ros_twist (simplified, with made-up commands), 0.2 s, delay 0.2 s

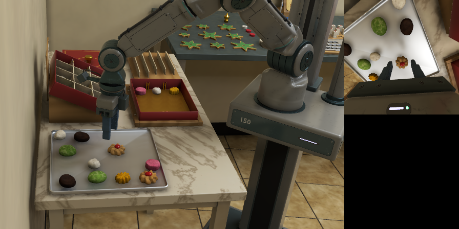R 488 -359 55, 0 0 -100, -97 -25 0, 50. Base. Camera 1488 283 755, -80 -37 -47, -46 88 10

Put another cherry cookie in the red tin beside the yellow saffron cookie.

twist: {linear: {x: -0.016, y: 0.059, z: -0.090}, angular: {x: 0.00, y: 0.00, z: 0.00}}
gripper: {position: 0.050}
cmd_vel: {linear: {x: 0.000, y: 0.000}, angular: {z: 0.00}}
